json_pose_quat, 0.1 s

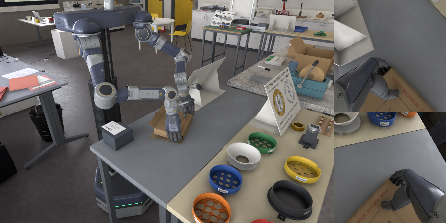R 527 -66 40, -8 49 -87, 48 -75 -47, 62, tips 15 9 125, 21 85 125, 4 86 125, -12 86 122, -28 88 110. L 478 112 40, 18 -47 -86, -3 -88 47, 61, tips 16 -9 124, 21 -85 125, 4 -86 125, -13 -86 122, -27 -84 110. Base. Camera 1012 -898 730, -48 72 -50, 83 56 1
{"right": {"position": [0.527, -0.066, 0.040], "rotation": [0.256, -0.934, -0.249, -0.023], "gripper": 0.062, "thumb": [0.015, 0.009, 0.125], "index": [0.021, 0.085, 0.125], "middle": [0.004, 0.086, 0.125], "ring": [-0.012, 0.086, 0.122], "little": [-0.028, 0.088, 0.110]}, "left": {"position": [0.478, 0.112, 0.040], "rotation": [0.244, 0.965, 0.006, 0.090], "gripper": 0.061, "thumb": [0.016, -0.009, 0.124], "index": [0.021, -0.085, 0.125], "middle": [0.004, -0.086, 0.125], "ring": [-0.013, -0.086, 0.122], "little": [-0.027, -0.084, 0.110]}, "base": [0.000, 0.000, 0.000]}

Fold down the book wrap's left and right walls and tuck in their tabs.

{"right": {"position": [0.526, -0.064, 0.039], "rotation": [0.249, -0.935, -0.250, -0.025], "gripper": 0.060, "index": [0.021, 0.082, 0.125], "middle": [0.004, 0.085, 0.125]}, "left": {"position": [0.479, 0.110, 0.038], "rotation": [0.235, 0.968, 0.003, 0.091], "gripper": 0.059, "thumb": [0.016, -0.009, 0.125], "index": [0.021, -0.080, 0.125], "little": [-0.027, -0.088, 0.109]}}
